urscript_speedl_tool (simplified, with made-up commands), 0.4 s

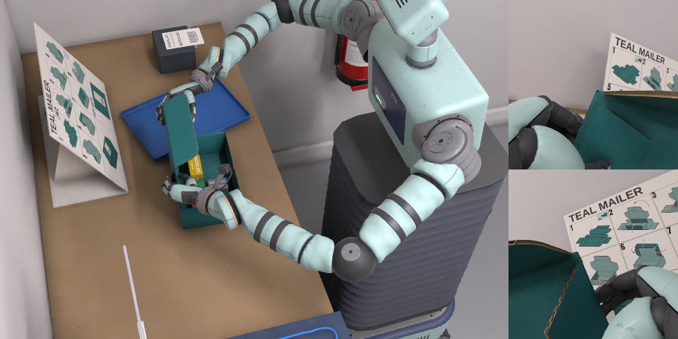R -170 1344 1285, -3 36 -93, -100 -4 2, 58, tips 13 2 104, 18 72 105, 3 73 105. L -154 1343 1102, -22 38 90, 97 -3 25, 3, tips 13 -34 102, 17 -49 104, 4 -51 103. Base. Camera 2307, 2 77 64, 100 -2 0

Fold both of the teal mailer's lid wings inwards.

right: speedl(in_tool([0.000, 0.000, 0.000, 0.00, 0.00, 0.00]), a=5)
right: rq_move(119)
right: set_thumb([0.000, 0.000, 0.000])
right: set_index([0.000, 0.000, 0.000])
right: set_middle([0.000, 0.000, 0.000])
left: speedl(in_tool([0.002, -0.004, 0.004, 0.00, 0.00, 0.00]), a=5)
left: rq_move(255)
left: set_thumb([0.000, -0.007, -0.003])
left: set_index([0.001, 0.008, -0.001])
left: set_middle([0.000, 0.007, -0.002])
set_base([0.000, 0.000, 0.000])
